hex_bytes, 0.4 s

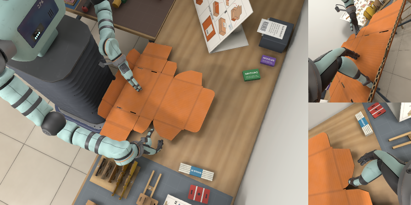R -98 1146 264, 31 47 82, 46 69 -57, 54, tips 12 6 104, 18 73 105, 4 73 105. L -206 1194 533, 29 94 -16, -52 29 80, 81, tips 13 10 103, 18 -88 105, 4 -90 105. Base. Camera 1212, -9 94 34, 100 9 0

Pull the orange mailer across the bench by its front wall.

8C574D9F4A0B9BE7D15358008008008008008008008008008007FB80280B7F57FF0007F98197F3800800800800800800800800800
